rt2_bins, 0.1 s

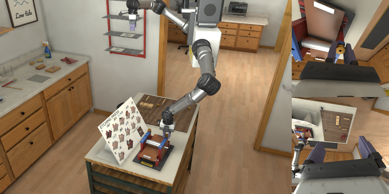R 544 -87 699, 0 0 -100, 0 -100 0, 94. L 265 545 153, 1 0 -100, -97 24 -1, 23. Base. Camera 346 1841 1195, 4 -86 -50, -100 -5 1

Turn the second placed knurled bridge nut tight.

0 128 128 128 128 128 128 0 128 127 128 128 128 88 254 128 128 128
